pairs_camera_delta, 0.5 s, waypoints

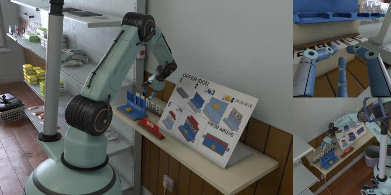R 17 -14 1533, -34 60 73, -1 -78 63, 23, tips 0 -20 147, 17 10 146, -17 10 146. Base. Camera 1527, 3 -92 -38

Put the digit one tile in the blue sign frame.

position x=-12 y=+27 z=+30 rotation rx=-0.5 ry=+0.1 rz=+0.0 grip=+1 thumb thumb_x=+0 thumb_y=+0 thumb_z=+0 index index_x=+1 index_y=+1 index_z=+0 middle middle_x=+0 middle_y=+0 middle_z=+1 | base forward=+0 left=+0 turn_left=+0.0
